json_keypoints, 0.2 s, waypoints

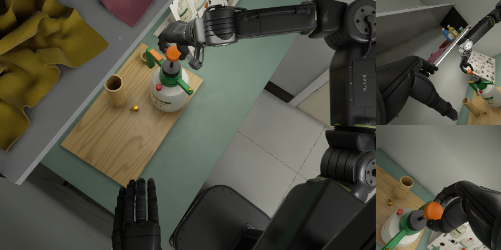R 569 -227 332, 0 1 -100, 100 9 0, 33, tips 12 15 104, 20 61 106, 5 61 105, -9 34 48, -18 34 44. L 361 121 537, 37 -44 -82, -53 63 -57, 81, tips 13 10 103, 18 -89 104, 3 -90 105, -11 -90 102, -24 -88 86. Base. Camera 347 113 1039, 10 -28 -96, -80 -60 9
{"right": {"points": [568.7, -228.0, 451.6, 542.3, -229.2, 331.6, 595.0, -224.6, 331.6], "thumb": [12.4, 15.2, 104.2], "index": [20.0, 60.8, 105.5], "middle": [4.5, 60.6, 104.8], "ring": [-8.6, 34.2, 47.8], "little": [-18.0, 33.8, 43.7]}, "left": {"points": [317.2, 173.4, 635.3, 334.6, 152.3, 508.1, 387.7, 89.2, 565.6], "thumb": [12.7, 10.3, 103.3], "index": [17.7, -89.0, 104.3], "middle": [3.3, -89.5, 105.2], "ring": [-10.5, -90.1, 102.1], "little": [-23.6, -87.9, 85.7]}, "base": [0.0, 0.0, 0.000]}

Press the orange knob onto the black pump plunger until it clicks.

{"right": {"points": [573.6, -232.9, 438.6, 554.6, -234.4, 318.6, 592.5, -231.8, 318.6], "thumb": [14.7, 41.2, 96.5], "index": [18.3, 46.1, 102.0], "middle": [4.4, 48.0, 100.6], "ring": [-8.3, 33.8, 48.3], "little": [-17.7, 33.8, 43.7]}, "left": {"points": [316.9, 173.5, 635.3, 334.3, 152.3, 508.1, 387.4, 89.2, 565.6]}}
